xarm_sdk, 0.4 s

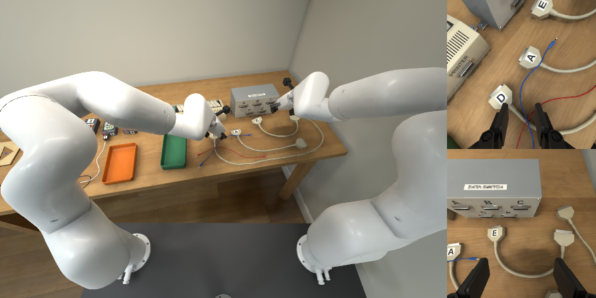R 627 -275 151, 52 10 -85, 19 -98 0, 89. L 531 27 86, 33 -26 -91, -68 -73 -4, 40. Camera -28 0 718, 59 0 -80, 0 -100 0
right.set_servo_cartesian([626.8, -275.1, 150.5, 179.8, -31.9, 10.9])
right.set_gripper_position(850)
left.set_servo_cartesian([531.4, 27.3, 85.5, -177.4, -24.6, -44.1])
left.set_gripper_position(380)

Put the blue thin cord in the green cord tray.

right.set_servo_cartesian([626.7, -275.1, 150.4, 179.8, -31.9, 11.0])
left.set_servo_cartesian([538.2, 20.9, 80.0, -176.8, -24.9, -48.7])
left.set_gripper_position(160)
